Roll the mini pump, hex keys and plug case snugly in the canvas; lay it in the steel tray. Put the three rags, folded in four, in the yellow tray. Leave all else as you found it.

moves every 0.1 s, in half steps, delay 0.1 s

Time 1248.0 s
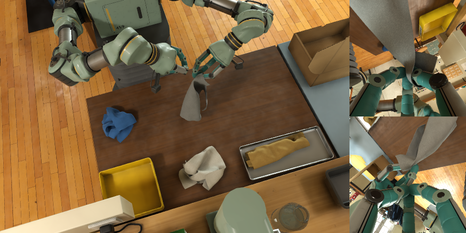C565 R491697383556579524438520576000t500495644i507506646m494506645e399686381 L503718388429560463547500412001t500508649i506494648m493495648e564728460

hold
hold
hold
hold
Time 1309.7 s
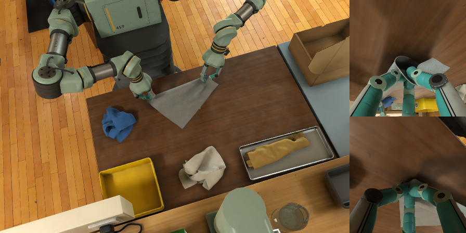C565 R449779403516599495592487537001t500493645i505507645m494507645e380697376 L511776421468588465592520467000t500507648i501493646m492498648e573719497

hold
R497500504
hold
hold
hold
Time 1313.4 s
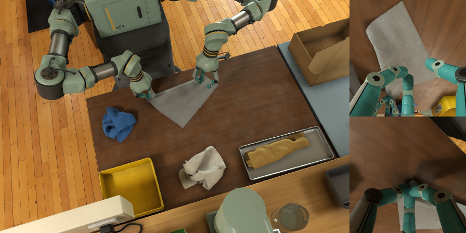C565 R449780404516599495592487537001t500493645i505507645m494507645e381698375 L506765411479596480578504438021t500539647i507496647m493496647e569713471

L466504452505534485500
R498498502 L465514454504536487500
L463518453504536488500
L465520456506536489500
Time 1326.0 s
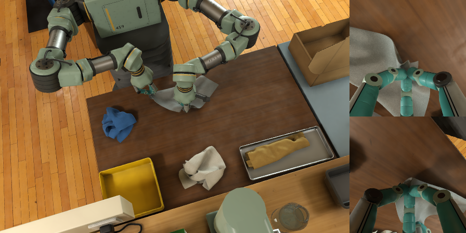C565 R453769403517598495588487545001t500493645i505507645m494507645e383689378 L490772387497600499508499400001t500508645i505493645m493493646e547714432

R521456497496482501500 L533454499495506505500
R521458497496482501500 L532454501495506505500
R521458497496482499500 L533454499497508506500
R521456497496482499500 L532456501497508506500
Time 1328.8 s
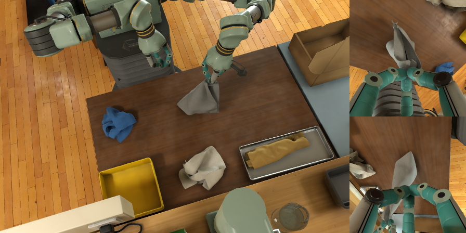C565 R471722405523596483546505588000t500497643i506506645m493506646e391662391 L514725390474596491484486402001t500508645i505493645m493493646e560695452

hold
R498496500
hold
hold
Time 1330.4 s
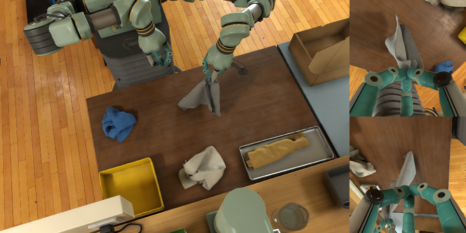C565 R471721405523596482546505589000t500497643i506506645m493506646e391661391 L514724390474596491483486402001t500508645i505493645m493493646e560695453

hold
hold
hold
hold
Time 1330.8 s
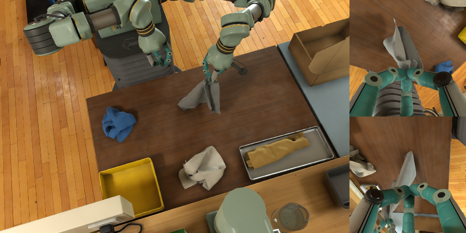C565 R471721405523596482546505589000t500497643i506506645m493506646e391661391 L514724390474596491483486402001t500508645i505493645m493493646e560695453

hold
hold
hold
hold
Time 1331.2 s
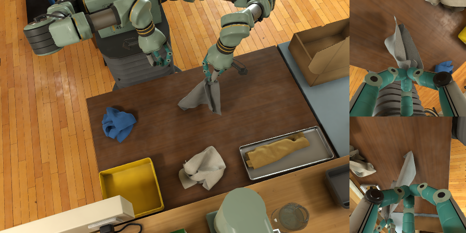C565 R471721405523596482546505589000t500497643i506506645m493506646e391661391 L514724390474596491483486402001t500508645i505493645m493493646e560695453

hold
hold
hold
hold
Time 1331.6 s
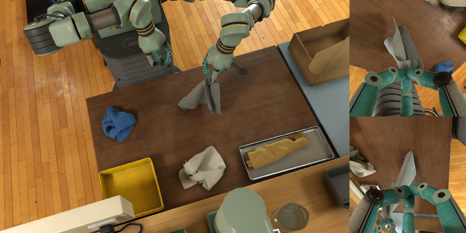C565 R471721405523596482546505589000t500497643i506506645m493506646e391661391 L514724390474596491483486402001t500508645i505493645m493493646e560695453

hold
hold
hold
hold
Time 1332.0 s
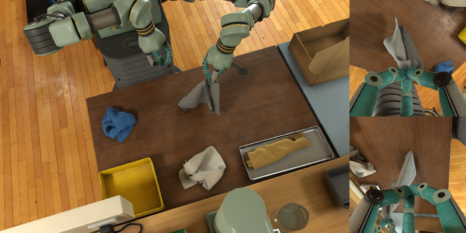C565 R471721405523596482546505589000t500497643i506506645m493506646e391661391 L514724390474596491483486402001t500508645i505493645m493493646e560695453

hold
hold
hold
hold
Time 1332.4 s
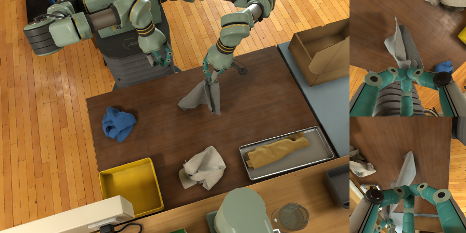C565 R471721405523596482546505589000t500497643i506506645m493506646e391661391 L514724390474596491483486402001t500508645i505493645m493493646e560695453

hold
hold
hold
hold
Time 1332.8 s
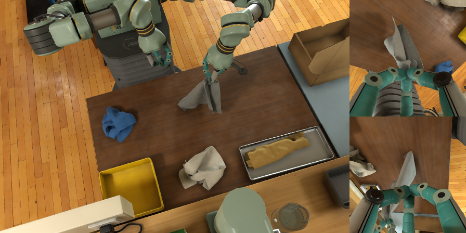C565 R471721405523596482546505589000t500497643i506506645m493506646e391661391 L514724390474596491483486402001t500508645i505493645m493493646e560695453

hold
hold
hold
hold
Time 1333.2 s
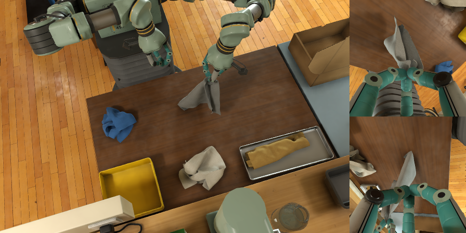C565 R471721405523596482546505589000t500497643i506506645m493506646e391661391 L514724390474596491483486402001t500508645i505493645m493493646e560695453

hold
hold
R492500497 L503504507
R488504490 L510510512
R482506485 L517516517
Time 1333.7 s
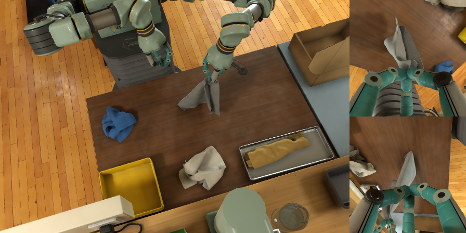C565 R470721405523596482546505589000t500497643i506506645m493506646e391661391 L514724390474596491483486402001t500508645i505493645m493493646e560695453

R481508483 L519518519
R481508481 L519520519
R481508481 L519520519
R481508481 L519520517
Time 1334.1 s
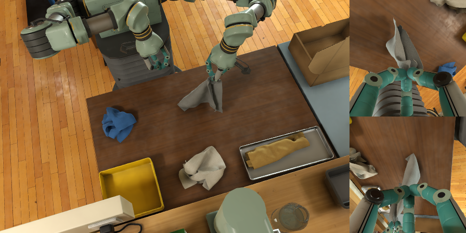C565 R468723402523596482546505589000t500497643i506506645m493506646e388663390 L518728393474596490483486402001t500508645i505493645m493493646e562697456

R483508481 L521518518
R487510480500498502500 L523520518500498498500
R494512477504496503500 L523522520500496498500
R498514473505494505500 L525522520500492498500
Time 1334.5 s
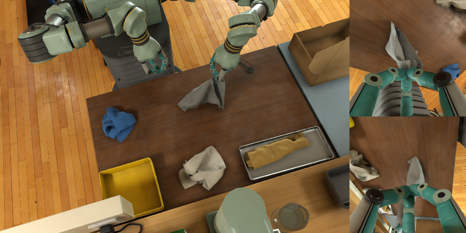C565 R466724399523596483545505589000t500497643i506506645m493506646e386665388 L521731395474596490484486402001t500508645i505493645m493493646e564700460

R501514472505492505500 L525522522500492498500
R501514472505492507500 L525522520501490496500
R500514474505492507500 L525522522501490496500
R500516474507494507500 L525522520501490496500
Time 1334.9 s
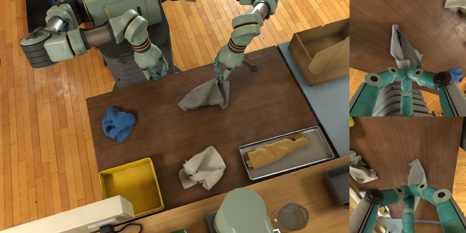C565 R466727394520597486542504591000t500497643i506506645m493506646e386669386 L526735398476596490488486402001t500508645i505493645m493493646e567703464

R502516474507494507500 L527524523500490498500
R512520476505494507500 L527526521502484498500
R522526477505494507500 L527530523504476501500
R530530481503494509500 L527530523508470503500
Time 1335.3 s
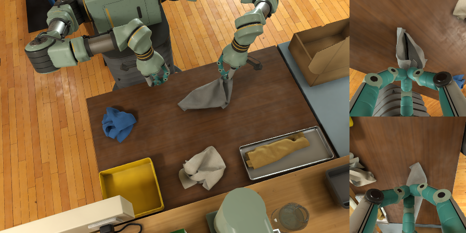C565 R467730390517598490538502592000t500497643i506506645m493506646e387673384 L530739401478597489494487401001t500508645i505493645m493494646e568705469

R534532481505494509500 L529532523508468503500
R536532482505494509500 L529532523508468503500
R534534479505494509500 L529532523508468503500
R534534481503494509500 L529532521508466503500
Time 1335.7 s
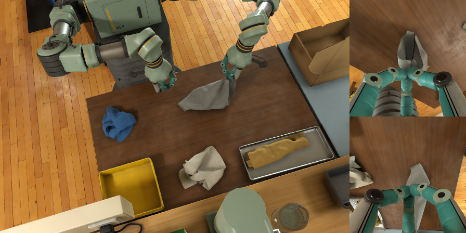C565 R473735387512599494535502594000t500497643i506506645m493506646e394677383 L535745405478597489511491401001t500508645i506493645m493494646e570707474

R534534481503496509500 L529532523508466503500
R534532481503496509500 L529532523508466503500
R535532484503496509500 L529532523508466503500
R537532488503494507500 L527532521508466503500
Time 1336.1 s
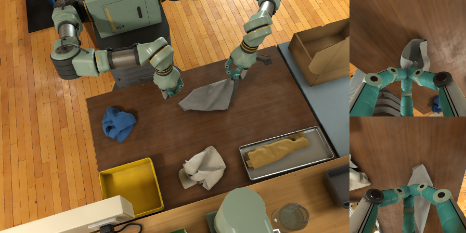C565 R478741384507600496533501594000t500497643i506506645m493506646e402682383 L540750408478597489529495404001t500508645i506493645m493494646e571709480

R536532494503494507500 L525532520508464503500
R537530498501494504500 L523530520508464503500
R536530500501494504500 L523530520508464503500
R538530500501494504500 L523528520507464505500
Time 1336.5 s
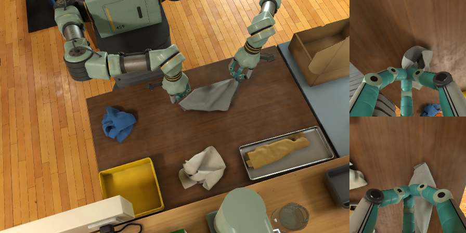C565 R484746382504600498530501595000t500497643i506506645m493506646e410686385 L544755411478597489546500411001t500508645i506493645m493494646e572711484

R538530502 L523528518507464505500
R538530502501496504500 L523528518508464503500
R538528502501496504500 L521530518510464504500
R538530502501494504500 L523530518510462504500
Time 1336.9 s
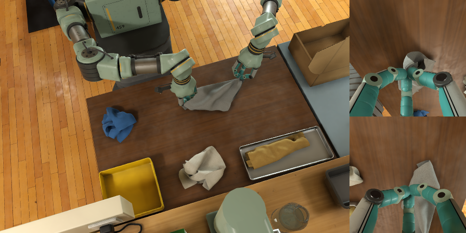C565 R490751382501600499527501596000t500497643i506506645m493506646e418691387 L548760413478597488562505422001t500508645i506493645m493494646e572712489

R538530502502494502500 L523528518508462503500
R534526504502496502500 L519526517507466505500
R528522505 L517522517507472505500
R523518506 L514520514509474506500
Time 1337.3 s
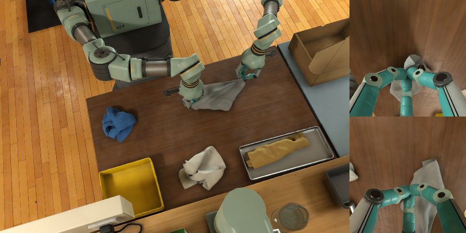C565 R497756383499600500525500597000t500497643i506506645m493506646e425695390 L552765416478597489576510436001t500508645i506493645m493494646e573714492

R521518506 L514520513509476506500
R521518506 L512520512509476508500
R523516508 L514520513509476508500
R523516508 L514520513509476508500
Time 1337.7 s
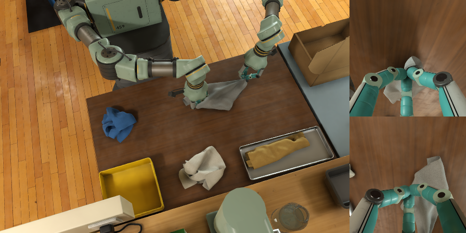C565 R500759383499600500524500597000t500497643i506506645m493506646e430698393 L554769418476596490583516447001t500508645i506493645m493493646e573714494

R523516508 L514520513509476506500
R523516508 L514520513509476506500
R521516506 L512520512507478505500
L509514510506482503500
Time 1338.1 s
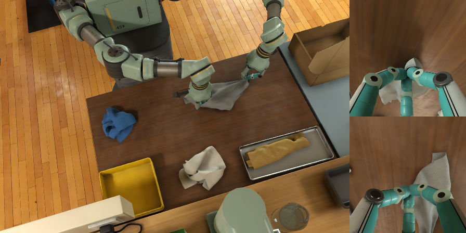C565 R505762384499600500524500597000t500497643i506506645m493506646e434701395 L556772419473596492589521459001t500508645i506493645m493493646e573715495

hold
R499500504 L499500504502496500500
hold
hold
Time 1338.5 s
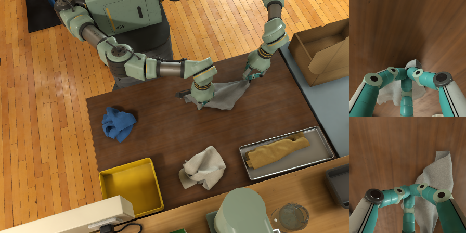C565 R506763384499600500524500597000t500497643i506506645m493506646e437703397 L557774420473596492591523465001t500508645i506493645m493493646e573715496

hold
Rt500490502i500498501m500498501
Rt500491500
Rt500489502i500498501
Rt500487502
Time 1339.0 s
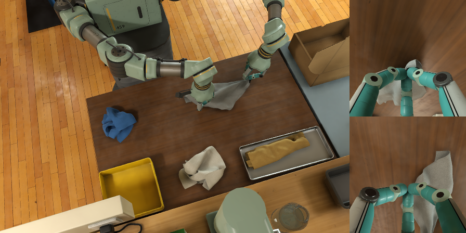C565 R506763384499600500524500597003t500489644i507505646m492505647e437703397 L557774420472596492591523465001t500508645i506493645m493493646e573715496

Rt500485503
Rt500485502
Rt500485502
Rt500485501
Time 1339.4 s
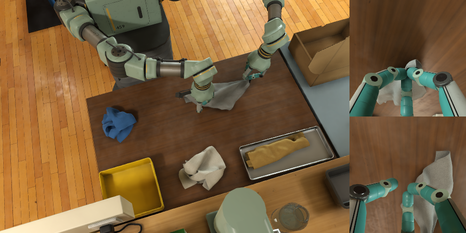C565 R506763384499600500524500597014t500472647i507504647m492505647e437703397 L557774420472596492591523465001t500508645i506493645m493493646e573715496

Rt500485500
Rt500485499
Rt500488499
hold
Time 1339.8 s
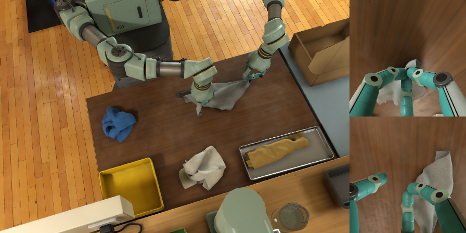C565 R506763384499600500524500597027t500453647i507504647m492505647e437703397 L557774420472596492591523465001t500508645i506493645m493493646e573715496

hold
hold
R488494500499500496500 L490480496500488502500
R480490499499498492500 L485462491502478502500
R470484497498498489500 L478446488504468503500
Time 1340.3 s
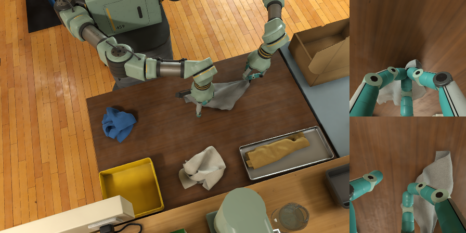C565 R506763384499600500524500597030t500448647i507504647m492505647e436703397 L557774420472596492591523465001t500508645i506493645m493493646e573715496

R466482498498498488500 L474438486506466503500
R466482498498498488500 L472436485505464505500
R466482498500496488500 L474436486505464505500
R466484498500496488500 L474438486505464505500
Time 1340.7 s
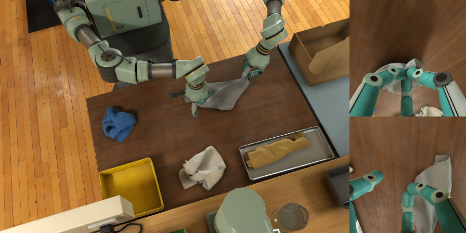C565 R502761384505600499523500597030t500448647i507504647m492505647e428701391 L554766418472596489595525482001t500508645i506493645m493493646e573713495

R466484498500496490500 L476438486505464505500
R466484498498498489500 L474438486505464505500
R466482498498498489500 L474436486505464505500
R466482498498498488500 L474438486505464505500
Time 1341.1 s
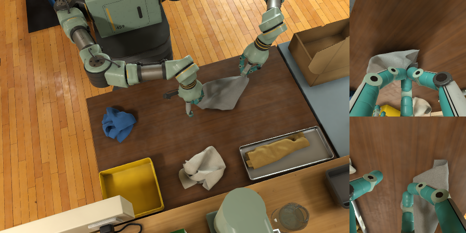C565 R497759383511599499521499598030t500448647i507504647m492505647e420700386 L551757415472595487596528502001t500508645i506493645m493493646e573711493

R464482498500496488500 L474438486506464503500
R466484498500496488500 L474438486506464503500
R466484498500496488500 L472438485506462503500
R467486501498498488500 L472442483505460505500e496468477
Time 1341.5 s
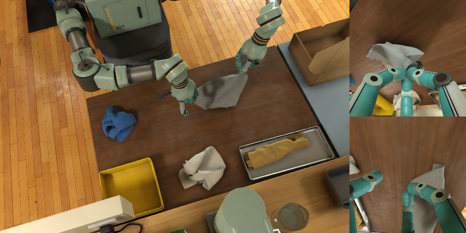C565 R493757383517598498520498598030t500448647i507504647m492505647e411699382 L547747413473595484593530521001t500507645i506493645m493493646e572708490

R467486503498498486500 L471448481507458507500e496470477
R467488505497498483500 L471452479509456510500
R469488505497496481500 L469454479511456510500
R469488505497496481500 L469456479511456510500
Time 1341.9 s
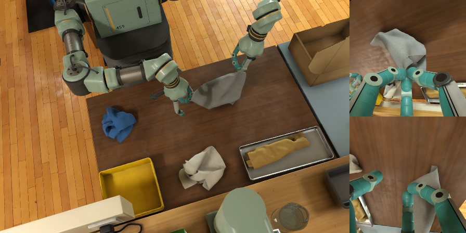C565 R488755383525597497518498598030t500448647i507504647m492505647e403700379 L543739410474595482585532542001t500507645i506493645m493493646e572703487

R469488505499496484500 L469456479511456508500
R468488507499496484500 L469456479511456508500
R468488507499496484500 L469456479511456510500
R468488507497496481500 L469456479509454510500
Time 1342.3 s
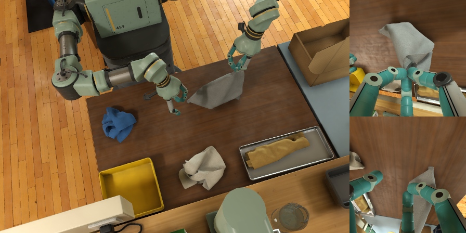C565 R484754383534594497516498599030t500448647i507504647m492505647e394702376 L539733406474595481571532562001t500507645i506493645m493493646e571699482

R468488507497498481500 L467456478509454510500
R468488507497498481500 L467456478509454510500
R469488505497496481500 L467456478511456508500
R471488505497496481500 L469456479511456508500
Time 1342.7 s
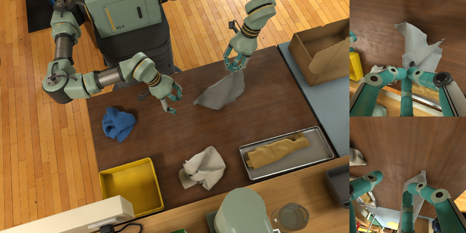C565 R480752384543590496514498599030t500448647i507504647m492505647e385705375 L534727403474594479552532579001t500507645i506493645m493493646e569694478

R471488505497496481500 L469456479511456508500
R468490507499496484500 L469456479511456510500
R468488507497496483500 L469456479509456510500
R468490507499496484500 L469456479509456510500
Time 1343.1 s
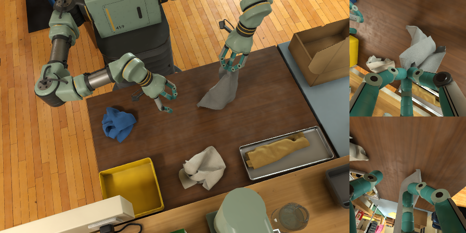C565 R476751384551586495512498599030t500448647i507504647m492505647e377709374 L530721399474594479531529591001t500507645i506493645m493493646e567689474

R469488505497498481500 L469456479509454510500
R469488505497498481500 L467456478511454510500
R471490505497498481500 L469458479511454510500
R477492506497496483500 L471462479511458508500
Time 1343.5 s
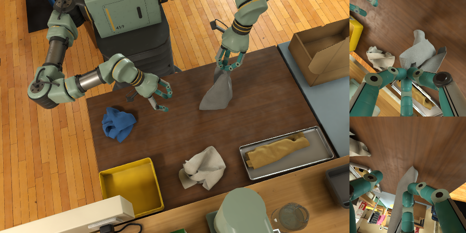C565 R472749385559581495511498599030t500448647i507504647m492505647e369713374 L525714395475594478507525597001t500507645i506493645m493493646e564683471

R483494505498498486500 L477470482511458508500
R487494504498498488500 L479474482509460510500
R489494504498498488500 L481478483509460510500
R489496504498498488500 L481478483509462510500
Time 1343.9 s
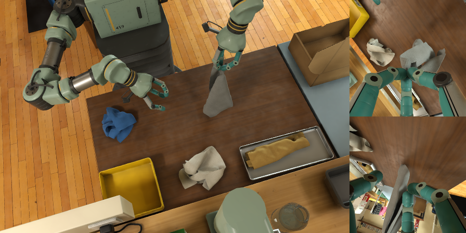C565 R469748386566575495509499600030t500448647i507504647m492505647e363717375 L522710392475594478483519597001t500507645i506493645m493493646e561677467

R489496504498498486500 L481478483511462510500
R491496505498500486500 L481476483511462510500
R491496505498500486500 L481478483511460510500
R491496505498500488500 L481478483511460510500
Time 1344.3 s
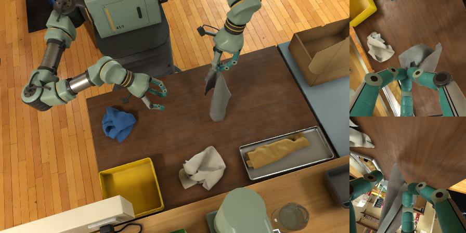C565 R468748386571570495508499600030t500448647i507504647m492505647e359721376 L519707389475594477463512592001t500507645i506493645m493493646e558673465

R491496505498498488500 L480478485511460510500
R491496505498498488500 L480478485509460508500
R491496505498498488500 L480478485509462508500
L486484489507472505500
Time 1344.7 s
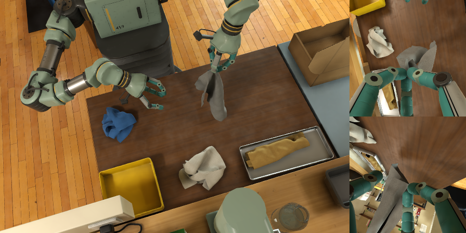C565 R467747386575566495507499600030t500448647i507504647m492505647e356725377 L517704386475594478444505583001t500507645i506493645m493493646e555669463

R495496503499500494500 L491488494
L496494499502494502500
hold
hold
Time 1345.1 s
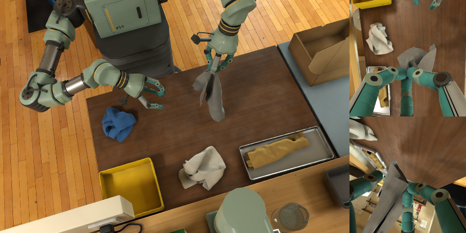C565 R466747387578562495507500600030t500448647i507504647m492505647e354728378 L515702385475594478434501575001t500507645i506493645m493493646e552666462

R498498502 L498498502
hold
hold
hold
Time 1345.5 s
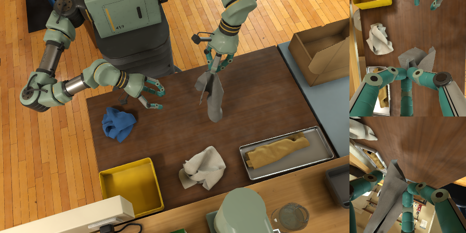C565 R466747387578562495507500600030t500448647i507504647m492505647e353728378 L515702384475594477434501575001t500507645i506493645m493493646e553666462

hold
hold
hold
hold
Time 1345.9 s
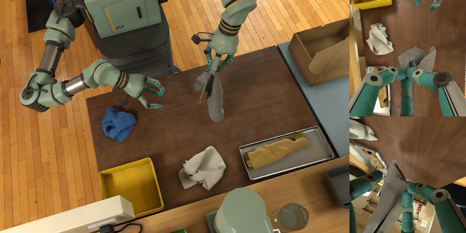C565 R466747387578562495507500600030t500448647i507504647m492505647e353728378 L515702384475594477434501575001t500507645i506493645m493493646e553666462

hold
hold
hold
hold
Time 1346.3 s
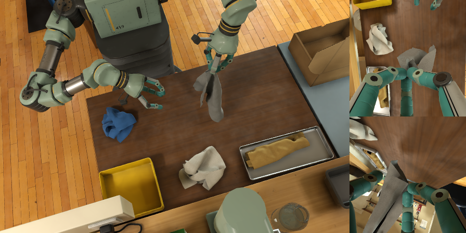C565 R466747387578562495507500600030t500448647i507504647m492505647e353728378 L515702384475594477434501575001t500507645i506493645m493493646e553666462

hold
hold
hold
hold
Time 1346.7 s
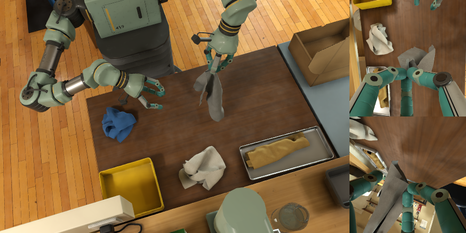C565 R466747387578562495507500600030t500448647i507504647m492505647e353728378 L515702384475594477434501575001t500507645i506493645m493493646e553666462

hold
hold
hold
hold
